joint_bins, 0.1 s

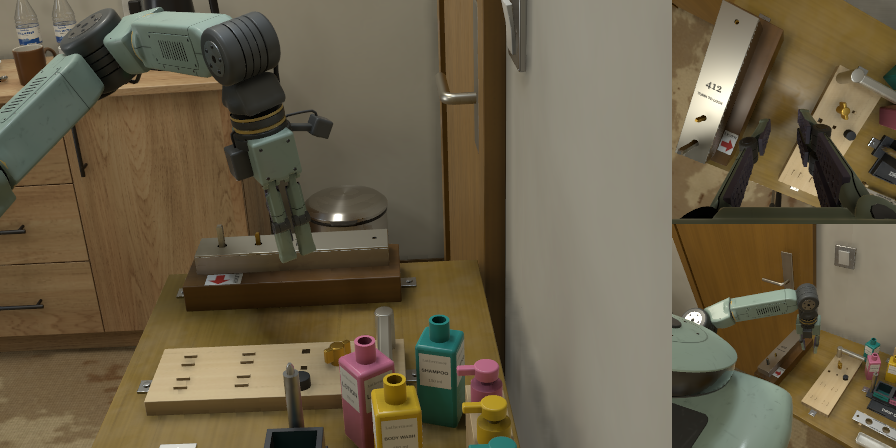R joints -53 111 73 115 71 94 -77, 657 -64 138, 13 3 -99, 20 -98 0, 34. Torso joints 552. Base. Camera 550 -1076 610, 15 90 -41, 98 -20 -8

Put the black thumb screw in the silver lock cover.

141 132 133 123 123 127 106 73 129 128 128 128
